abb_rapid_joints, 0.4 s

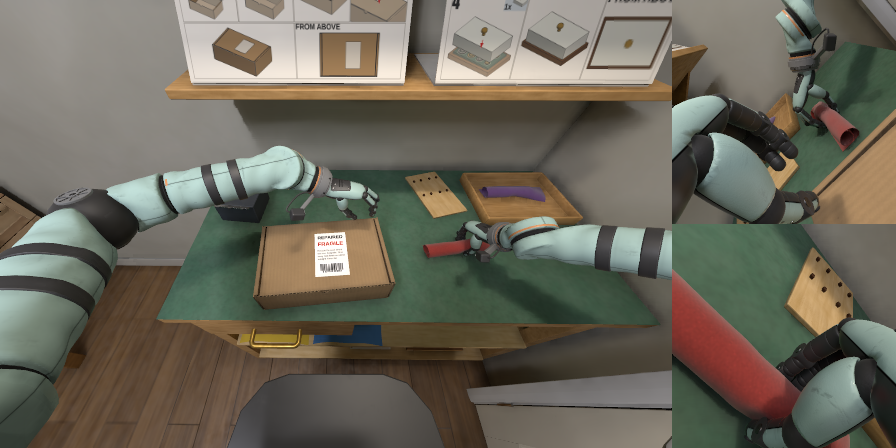R joints 71 87 -95 112 43 -34 81, 493 -351 15, 2 0 -100, 99 14 2, 22, tips 13 15 105, 18 50 106, 3 49 106. L joints 79 41 -69 91 126 -40 -33, 496 -62 144, 2 -39 -92, -3 92 -39, 29, tips 12 -19 104, 18 -60 105, 3 -60 105. Torso joints 223. Base. Head 0 43. Camera 153 -1 540, 62 0 -79, 0 -100 0
T_ROB_R: MoveAbsJ [70.8,86.7,-94.5,111.6,43.4,-33.7,80.7], vmax, fine, tool0;
T_ROB_R: g_MoveTo 21.9;
T_ROB_R: Set_thumb [12.9,15.4,104.8];
T_ROB_R: Set_index [17.7,50.2,105.9];
T_ROB_R: Set_middle [3.2,49.5,105.9];
T_ROB_L: MoveAbsJ [78.6,41.4,-69.2,91.4,125.9,-39.9,-32.9], vmax, fine, tool0;
T_ROB_L: g_MoveTo 28.5;
T_ROB_L: Set_thumb [12.4,-18.9,104.2];
T_ROB_L: Set_index [17.8,-60.0,105.0];
T_ROB_L: Set_middle [3.1,-60.2,104.9];
Set_torso [223.0];
Set_base [0.0,0.0,0.0];
Set_head [0.1,43.0];

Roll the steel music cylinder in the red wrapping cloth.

T_ROB_R: MoveAbsJ [70.8,86.7,-94.6,111.6,43.4,-33.7,80.6], vmax, fine, tool0;
T_ROB_R: g_MoveTo 0.0;
T_ROB_R: Set_thumb [14.9,45.5,95.8];
T_ROB_R: Set_index [16.7,31.4,97.9];
T_ROB_R: Set_middle [4.3,39.5,101.0];
T_ROB_L: g_MoveTo 28.8;
T_ROB_L: Set_thumb [12.6,-19.5,104.3];
T_ROB_L: Set_index [17.8,-59.4,105.0];
Set_base [0.0,-0.1,0.0];
Set_head [-0.1,43.0];
